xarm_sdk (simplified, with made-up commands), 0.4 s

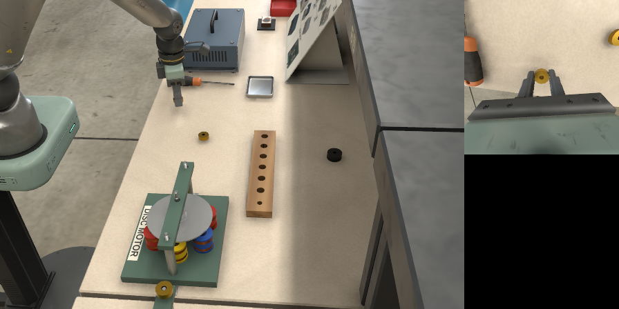R 434 192 44, 0 0 -100, 26 -96 0, 27. Camera 726 -932 782, -10 76 -64, 99 10 -4
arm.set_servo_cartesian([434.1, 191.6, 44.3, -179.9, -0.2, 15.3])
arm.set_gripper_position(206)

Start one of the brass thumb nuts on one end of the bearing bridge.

arm.set_servo_cartesian([455.9, 105.2, 74.1, -180.0, 0.1, 31.8])
arm.set_gripper_position(1)
